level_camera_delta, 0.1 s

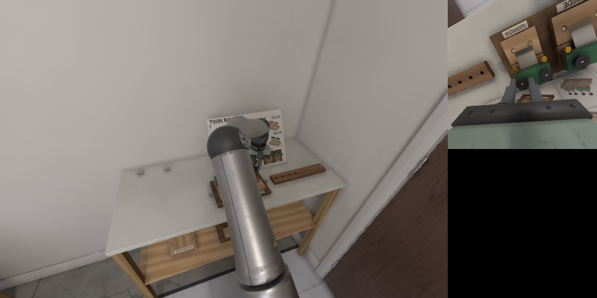R 153 598 660, 0 100 0, -100 0 0, 25. Base. Camera 677, 0 59 81, 100 0 0

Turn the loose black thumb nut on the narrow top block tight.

R500500500500502500495 B500500500
